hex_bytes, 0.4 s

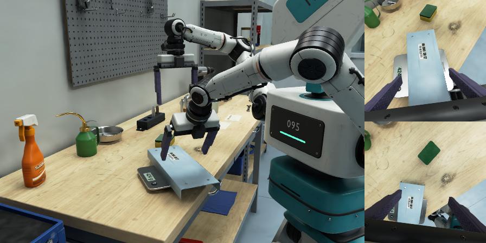R -20 249 1196, 2 100 -5, 93 0 37, 128. L 7 369 959, -20 84 51, 93 0 36, 128. Camera 1372, 0 27 96, 100 0 0

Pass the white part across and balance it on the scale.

8008008008008008000008167FF48E80B804800000
